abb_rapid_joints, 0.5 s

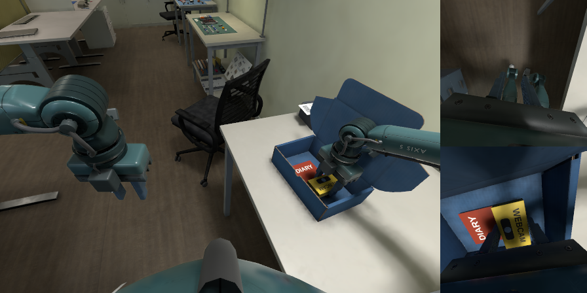R joints 79 54 -103 87 -96 68 -76, 482 -328 43, 0 0 -100, -93 -36 0, 55. L joints 101 54 -98 133 -88 86 -102, 337 177 216, 5 0 -100, 0 -100 0, 34. Torso joints 412. Base. Head 0 44. Camera 112 0 564, 72 0 -70, 0 -100 0
T_ROB_R: MoveAbsJ [79.0,54.4,-102.8,87.2,-95.7,67.8,-76.4], vmax, fine, tool0;
T_ROB_R: g_MoveTo 54.8;
T_ROB_L: MoveAbsJ [100.6,53.7,-97.8,132.5,-87.6,85.6,-101.6], vmax, fine, tool0;
T_ROB_L: g_MoveTo 33.5;
Set_torso [411.9];
Set_base [0.0,0.0,0.0];
Set_head [0.0,44.1];

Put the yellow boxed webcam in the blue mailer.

T_ROB_R: MoveAbsJ [77.5,53.6,-103.0,85.8,-96.2,66.2,-76.7], vmax, fine, tool0;
T_ROB_R: g_MoveTo 52.6;
T_ROB_L: MoveAbsJ [100.6,53.7,-97.8,132.4,-87.6,85.6,-101.6], vmax, fine, tool0;
